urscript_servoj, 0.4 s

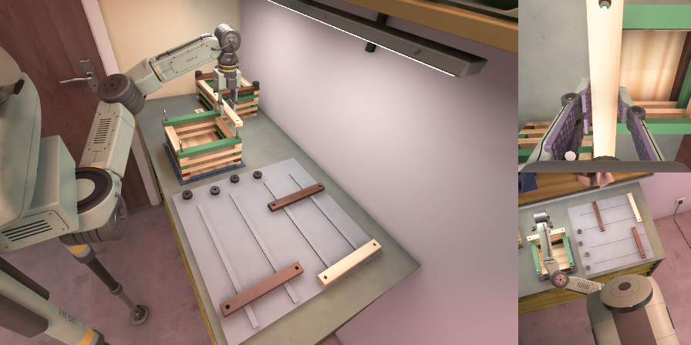R joints -71 111 74 71 -106 -111 85, 698 308 206, 0 0 -100, -100 1 0, 29. Torso joints 617. Base. Camera 357 -448 674, 41 59 -69, 87 -49 10
servoj([-1.2479, 1.9420, 1.2987, 1.2340, -1.8508, -1.9361, 1.4884])
rq_move(194)
set_torso([0.617])
set_base([0.000, 0.000, 0.0000])

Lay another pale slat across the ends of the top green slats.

servoj([-1.2478, 1.9366, 1.3001, 1.2407, -1.8463, -1.9319, 1.4835])
rq_move(213)
set_base([0.000, 0.000, 0.0001])
